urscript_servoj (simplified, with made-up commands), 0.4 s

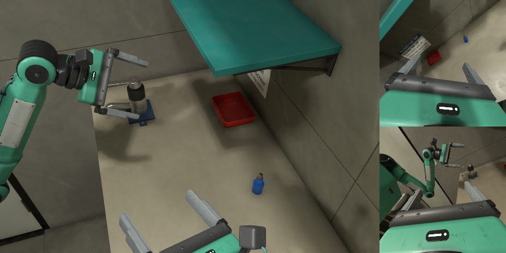R joints 13 33 -19 124 -71 63 -35, 427 -67 331, -5 100 -7, 94 2 -33, 110. L joints 8 13 3 139 27 -85 131, 537 238 311, 82 -28 -50, -57 -54 -63, 110. Torso joints 796. Base. Camera 330 -306 773, 37 59 -72, 84 -55 -1
right: servoj([0.2226, 0.5797, -0.3294, 2.1612, -1.2367, 1.0916, -0.6163])
right: rq_move(0)
left: servoj([0.1313, 0.2325, 0.0565, 2.4195, 0.4714, -1.4827, 2.2830])
left: rq_move(0)
set_torso([0.796])
set_base([0.000, 0.000, 0.0000])

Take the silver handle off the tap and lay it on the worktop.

right: servoj([0.2247, 0.5800, -0.3293, 2.1627, -1.2367, 1.0912, -0.6131])
left: servoj([0.1492, 0.3927, 0.0096, 2.3930, 0.5621, -1.4249, 1.8047])
set_torso([0.795])
